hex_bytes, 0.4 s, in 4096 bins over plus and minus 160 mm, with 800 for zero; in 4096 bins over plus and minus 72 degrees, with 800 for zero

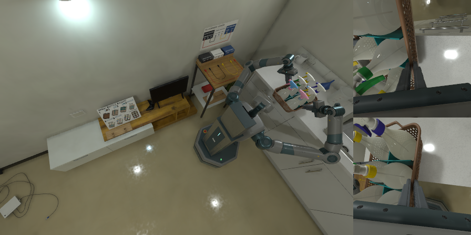R 1157 1046 630, 5 79 61, 34 56 -76, 9. L 1105 1046 878, 51 79 -34, -34 55 76, 9. Base. Camera 1708, 4 90 43, 100 -4 0

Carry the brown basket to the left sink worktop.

AA780E90F7D87EB801FFA56184A8F07D57DF812FFF800800800
